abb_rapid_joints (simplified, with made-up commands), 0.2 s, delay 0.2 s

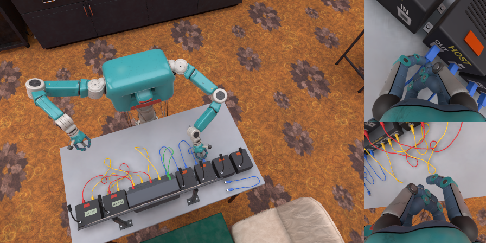R joints 87 118 -78 130 -72 63 6, 356 -412 291, 38 18 -91, -82 -38 -42, 0, tips 0 18 96, 11 0 123, 0 -16 67, -12 0 123. L joints 59 50 -77 99 -148 68 75, 561 260 33, 60 14 -79, 80 -6 60, 0, tips 0 -18 95, 8 0 120, 0 16 67, -6 0 119. Torso joints 502. Base. Camera 1049 -81 1659, -44 16 -88, 33 94 1
T_ROB_R: MoveAbsJ [87.0,117.8,-77.8,130.2,-71.7,62.9,6.5], v10, fine, tool0;
T_ROB_R: g_MoveTo 0.0;
T_ROB_R: Set_thumb [0.0,18.2,95.5];
T_ROB_R: Set_index [11.4,0.0,123.1];
T_ROB_R: Set_middle [0.0,-16.1,66.6];
T_ROB_R: Set_ring [-12.1,0.0,122.7];
T_ROB_L: MoveAbsJ [59.4,50.2,-77.2,98.8,-148.4,67.9,74.9], v10, fine, tool0;
T_ROB_L: g_MoveTo 0.0;
T_ROB_L: Set_thumb [0.0,-18.1,95.5];
T_ROB_L: Set_index [7.7,0.0,120.1];
T_ROB_L: Set_middle [0.0,15.8,66.9];
T_ROB_L: Set_ring [-6.3,0.0,119.4];
Set_torso [502.1];
Set_base [0.0,0.0,0.0];

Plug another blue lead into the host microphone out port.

T_ROB_R: MoveAbsJ [86.9,117.6,-77.8,130.1,-71.8,63.0,6.5], v10, fine, tool0;
T_ROB_R: Set_thumb [0.0,23.4,85.4];
T_ROB_R: Set_index [11.3,0.0,123.1];
T_ROB_R: Set_middle [0.0,-15.9,75.4];
T_ROB_R: Set_ring [-11.5,0.0,122.0];
T_ROB_L: MoveAbsJ [59.1,50.4,-77.1,99.2,-149.1,67.9,75.2], v10, fine, tool0;
T_ROB_L: Set_thumb [0.0,-23.1,85.4];
T_ROB_L: Set_index [1.7,0.0,116.1];
T_ROB_L: Set_middle [0.0,15.8,75.0];
T_ROB_L: Set_ring [-2.2,0.0,116.3];
Set_base [0.2,0.0,0.0];
